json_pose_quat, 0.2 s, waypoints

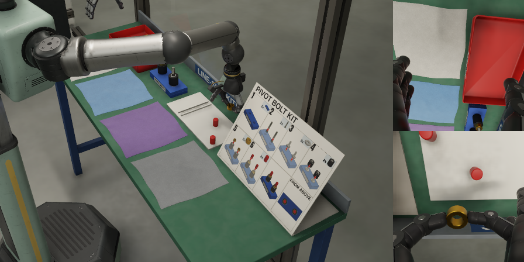R 609 -453 98, 1 0 -100, 15 99 0, 23, tips 0 -23 129, 23 85 143, 0 17 130, -23 78 145. L 597 301 221, -1 0 -100, 98 -20 -1, 126, tips 0 76 145, 23 -74 147, 0 -74 147, -23 -74 147. Base. Camera -494 -1448 1224, 52 56 -64, 73 -68 0
{"right": {"position": [0.609, -0.453, 0.098], "rotation": [0.005, 0.074, 0.997, 0.000], "gripper": 0.023, "thumb": [0.000, -0.023, 0.129], "index": [0.023, 0.085, 0.143], "middle": [0.000, 0.017, 0.130], "ring": [-0.023, 0.078, 0.145]}, "left": {"position": [0.597, 0.301, 0.221], "rotation": [0.002, -0.775, -0.632, 0.003], "gripper": 0.126, "thumb": [0.000, 0.076, 0.145], "index": [0.023, -0.074, 0.147], "middle": [0.000, -0.074, 0.147], "ring": [-0.023, -0.074, 0.147]}, "base": [0.000, 0.000, 0.000]}

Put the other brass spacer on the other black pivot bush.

{"right": {"position": [0.608, -0.438, 0.126], "rotation": [0.002, 0.083, 0.997, 0.003], "gripper": 0.008, "thumb": [0.000, -0.018, 0.127], "index": [0.023, 0.085, 0.142], "middle": [0.000, 0.011, 0.127]}}
